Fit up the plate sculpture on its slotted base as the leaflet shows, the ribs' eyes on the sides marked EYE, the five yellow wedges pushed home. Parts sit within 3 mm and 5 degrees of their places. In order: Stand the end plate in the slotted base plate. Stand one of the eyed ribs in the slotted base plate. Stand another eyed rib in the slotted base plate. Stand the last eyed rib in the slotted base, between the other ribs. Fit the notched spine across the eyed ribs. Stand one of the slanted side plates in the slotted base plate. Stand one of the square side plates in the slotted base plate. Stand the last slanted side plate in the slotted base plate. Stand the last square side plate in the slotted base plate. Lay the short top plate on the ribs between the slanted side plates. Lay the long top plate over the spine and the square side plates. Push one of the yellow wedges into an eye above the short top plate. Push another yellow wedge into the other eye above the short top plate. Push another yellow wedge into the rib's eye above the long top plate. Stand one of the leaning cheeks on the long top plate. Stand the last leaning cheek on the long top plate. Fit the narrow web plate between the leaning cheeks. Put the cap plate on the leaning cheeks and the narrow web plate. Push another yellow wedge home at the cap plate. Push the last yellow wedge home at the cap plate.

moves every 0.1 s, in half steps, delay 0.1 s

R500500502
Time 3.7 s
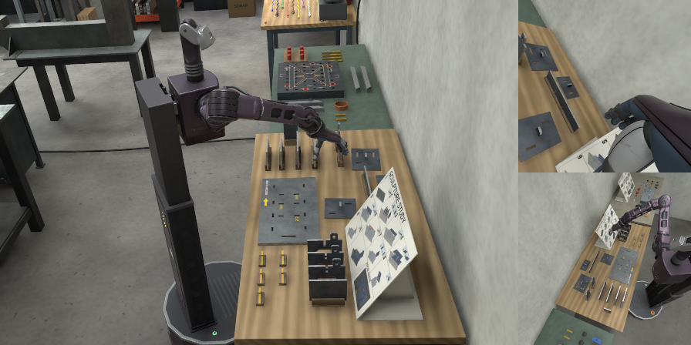C534 R540734618500600500593500538081t513490603i518589604m503590605r489590602l476588586e462666583

hold
Ri501500500r500491501l500498501
Rm501500500r500464495l502480506
Ri502500500m502500500r502447473l505455497
Rr502458456l506449473
Rr502481463l503469461
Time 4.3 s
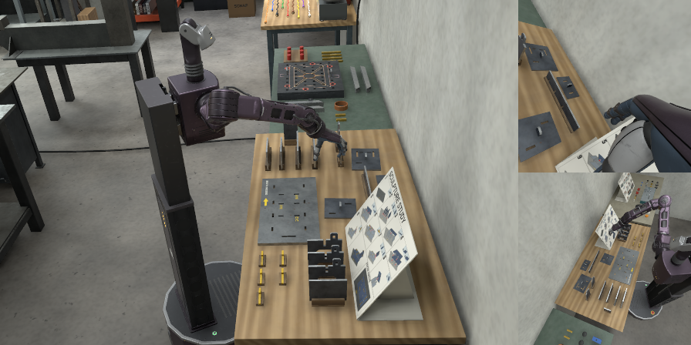C534 R540734618500600500593500538081t513490603i520589604m505590605r491536576l481542582e462666583

Rl502491469
Rl500500489
Rr500501496l501500496
Rr500500498 B499497499
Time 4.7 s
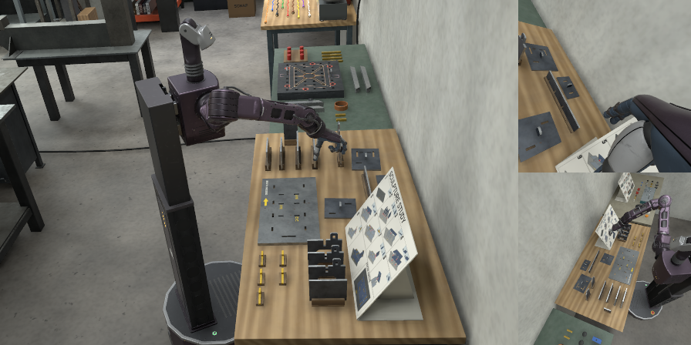C534 R540734618500600500593500538081t513489603i520589604m505590605r491533558l482532552e462666583

B496491496
Rr500500499 B491481492
R497500496 B486472487
B482464484
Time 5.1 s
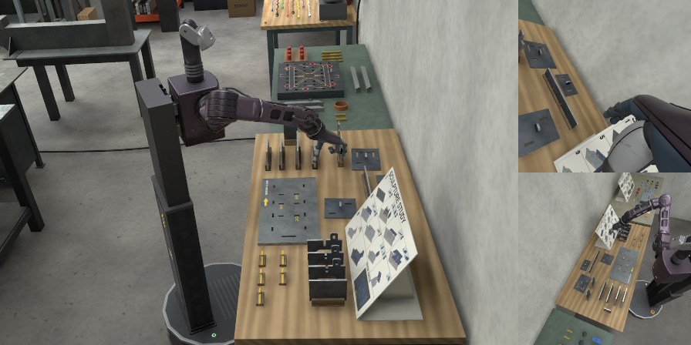C534 R538734607500600500594500535081t513489603i520589604m505590605r492533556l482532551e459666573

B480458481
B477452479
B475449477
B474447476
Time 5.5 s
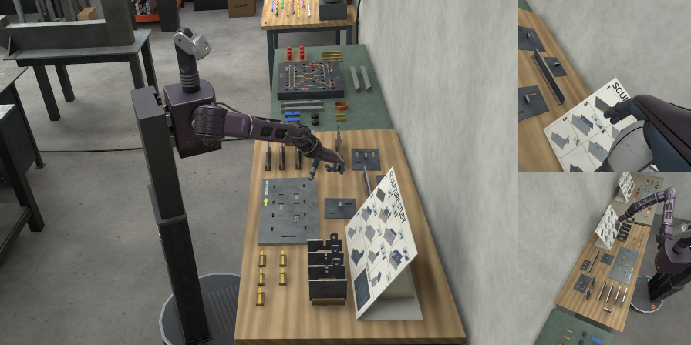C534 R533735581500600500595500530081t513489603i520589604m505590605r492533556l482532551e451666548

B474447476
B475448477
B476451478
B478456480
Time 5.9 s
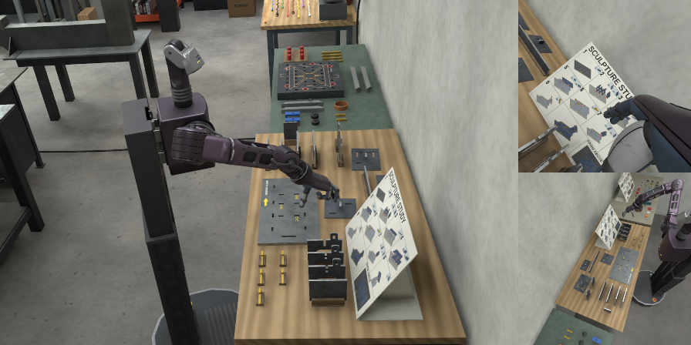C534 R523734547500600500597500523081t513489603i520589604m505590605r492533556l482532551e439666521

B481462483
B486469486
B490478490
B494487494
